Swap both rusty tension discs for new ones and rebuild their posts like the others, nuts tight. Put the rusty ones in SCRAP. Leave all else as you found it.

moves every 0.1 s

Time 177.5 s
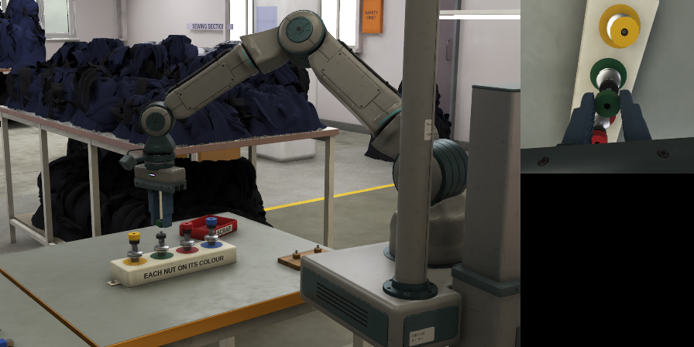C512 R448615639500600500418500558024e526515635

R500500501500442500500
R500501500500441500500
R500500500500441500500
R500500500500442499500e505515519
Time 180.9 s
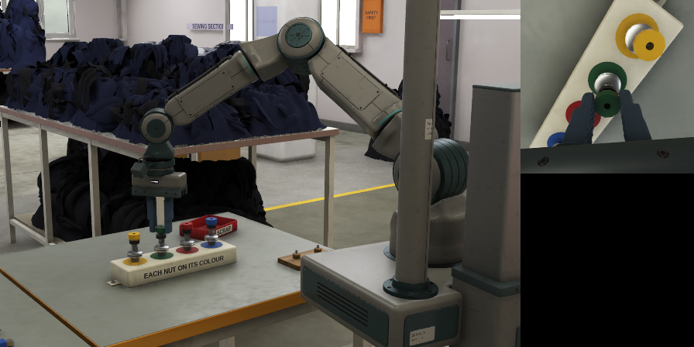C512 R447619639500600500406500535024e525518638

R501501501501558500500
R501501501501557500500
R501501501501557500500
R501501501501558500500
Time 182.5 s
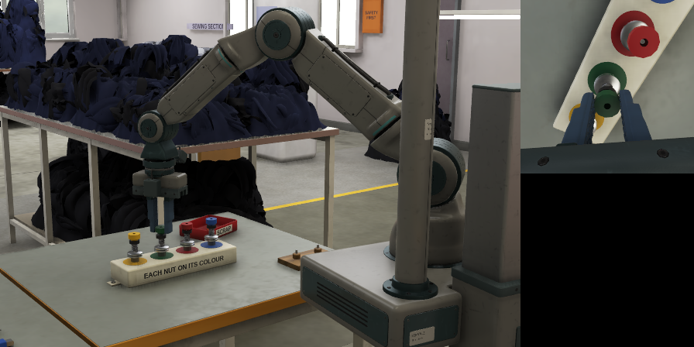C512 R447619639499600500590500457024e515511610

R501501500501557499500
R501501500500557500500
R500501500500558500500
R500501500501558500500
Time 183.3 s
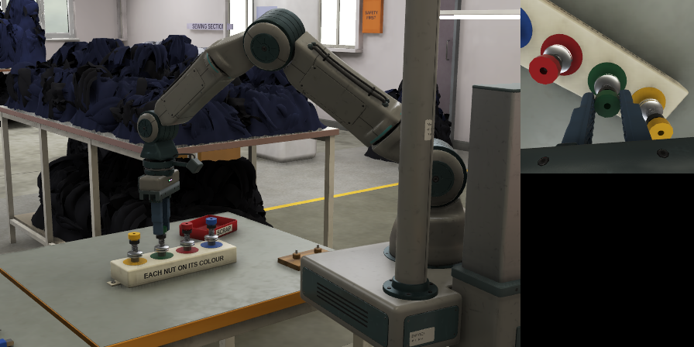C512 R448619639500600500471500404024e509514597

R500501500501502500500
hold
hold
hold
R500501500500500500512
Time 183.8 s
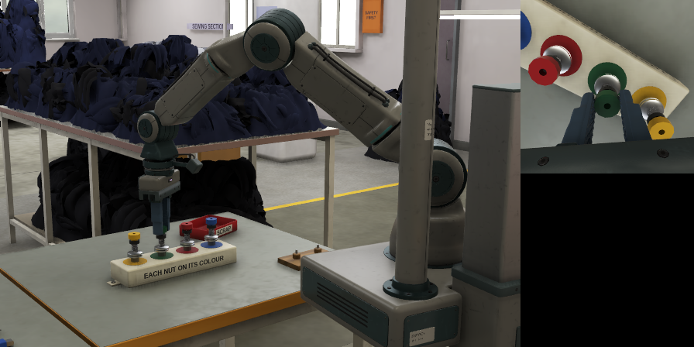C512 R447619639500600500470500405024e509513597

hold
hold
hold
R500499500500488500500
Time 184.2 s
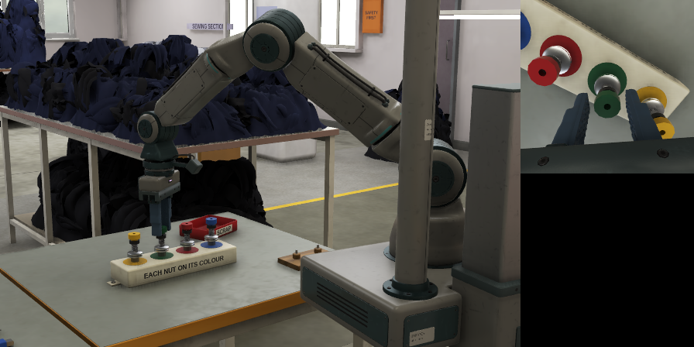C512 R447619639500600500470500405036e509514597

R500499500500466500500
R500499501500449500500
R501499500500443500500
R500499500500443500500
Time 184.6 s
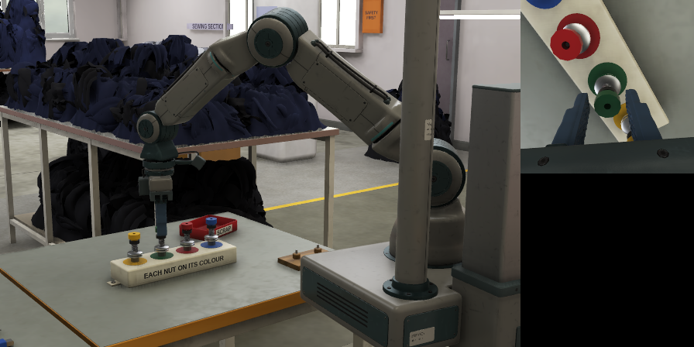C512 R447619639500600500529500404036e511512602

R500500500499442500500
R500500501499442500500
R500500501500442500500e509498521
R500499500500443500500
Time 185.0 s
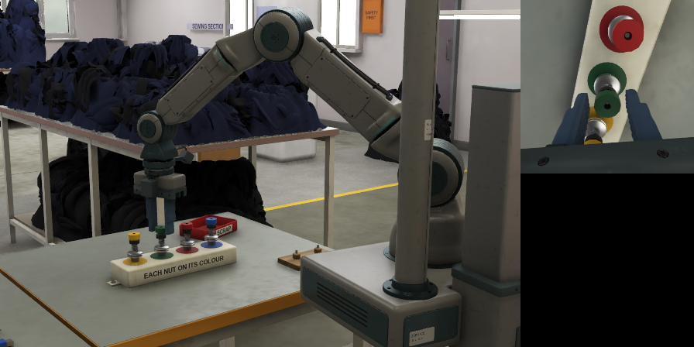C512 R447619639500600500589500455036e514511609

R500499500499443500500
R500500500499443500500
R500500500500442500500
R500500500500442500500
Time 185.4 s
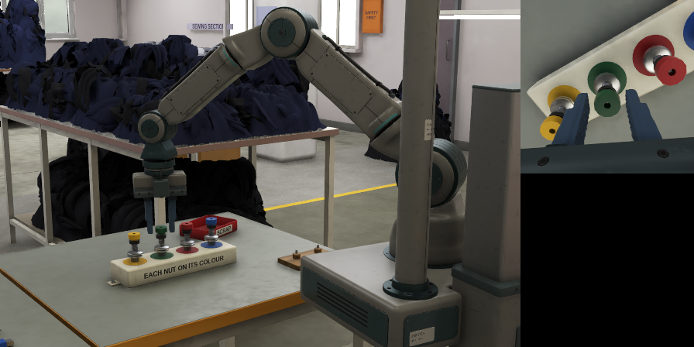C512 R447619639500600500597500523036e517511617

R501500500500442500500
R501500500499443500500
R500500500499443499500
R500500500500443499500
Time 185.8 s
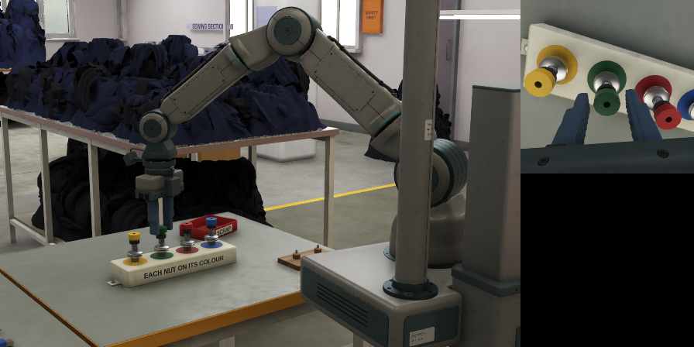C512 R447619639500600500542500591036e520512623

R500501500500442500500
R501500500500442500500
R500500500500442500500
R500500500500443500500
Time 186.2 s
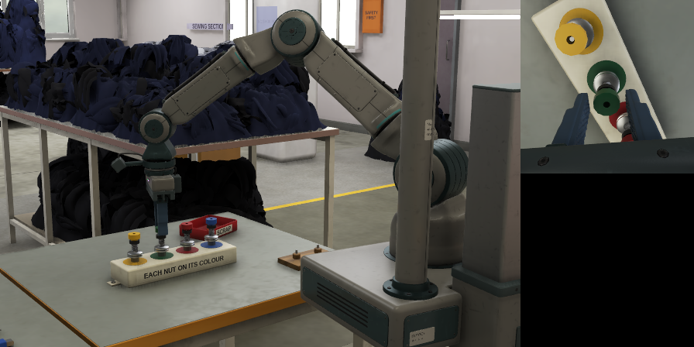C512 R447619639500600500463500593036e522514630

R500500500499443500500
R501500500499442499500
R500500500500442500500
R500500500500442500500
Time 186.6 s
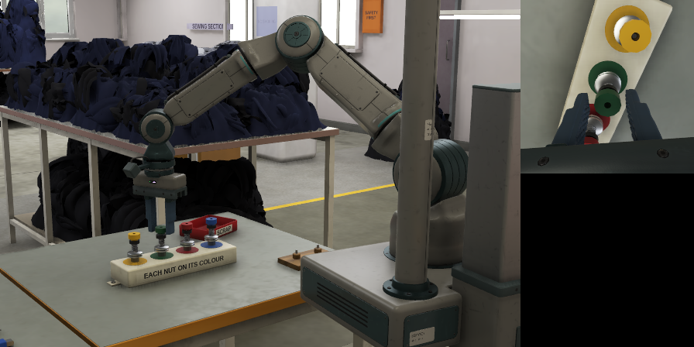C512 R447619639500600500407500537036e525517637

R500500500500443500500e507511519
R500500500500443500500
R500500500500443500500
R501500500500442499500
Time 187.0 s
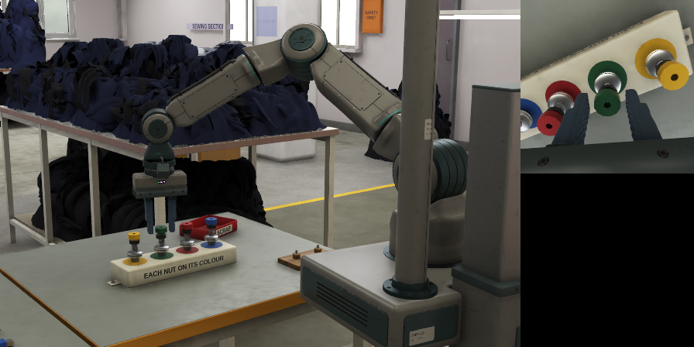C512 R448619639500600500409500459036e527522644

R500500500500442499500
R500500500500442500500
R500500500499443500500
R501500500500455500500
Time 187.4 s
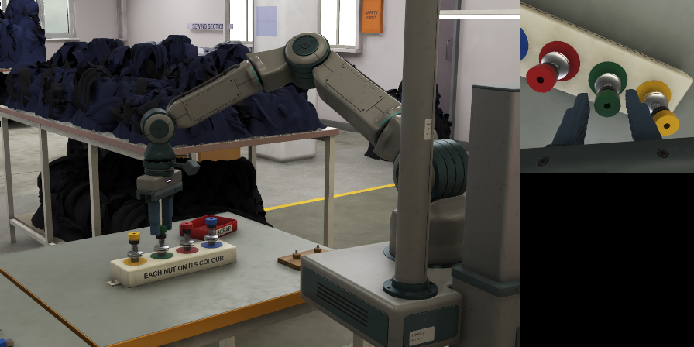C512 R448619639500600500467500406036e529527649

R500500501500476500500
hold
hold
R500500500500500500464
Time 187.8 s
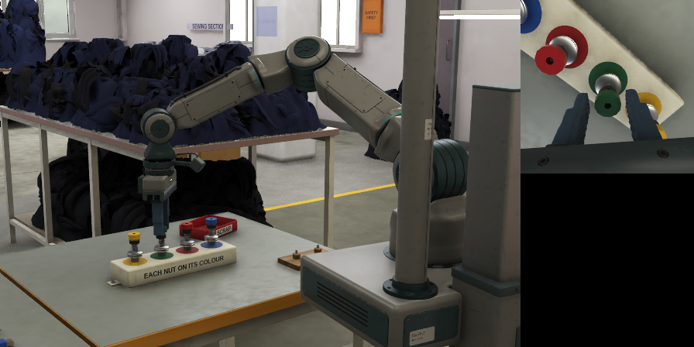C512 R448619639500600500487500401036e529528651

hold
hold
R500500500
R500500500500512500500e499501500
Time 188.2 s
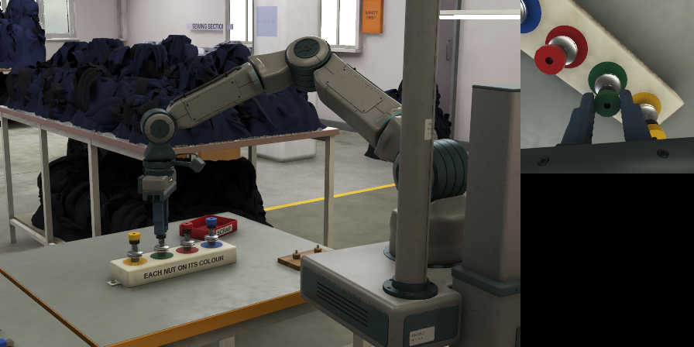C512 R448619639500600500488500401025e529528650

R500500500500534500500
R500500500500551500500
R500500500500557500500
R500500500500558500500
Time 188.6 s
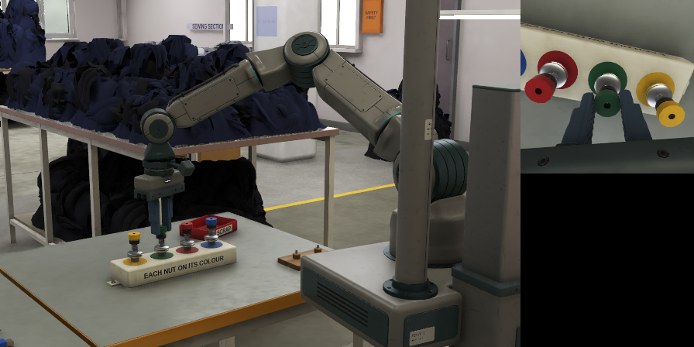C512 R448619639500600500442500419025e528525647

R500500500500558500500
R500500500501558501500
R500500500501557501500
R500500501501557500500
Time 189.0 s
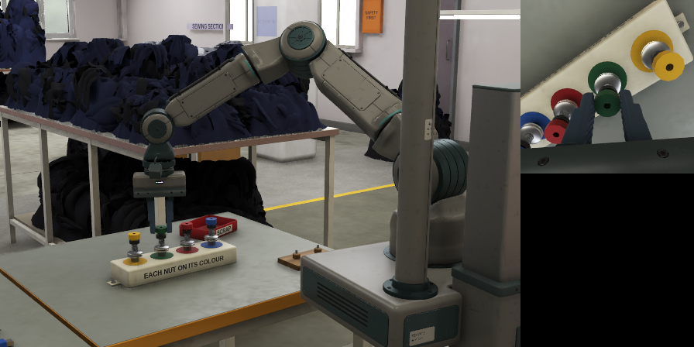C512 R447619639500600500400500496025e526519640

R500500501500558500500
R500500501500558500500
R501500501500558500500
R501500500501557500500
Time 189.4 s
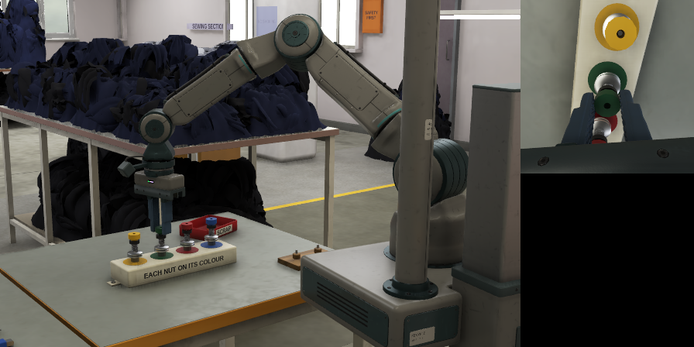C512 R447619639500600500428500569025e523516634

R501500500501557500500e495493485
R501500500501558500500
R501500500501558500500
R501500500501558500500
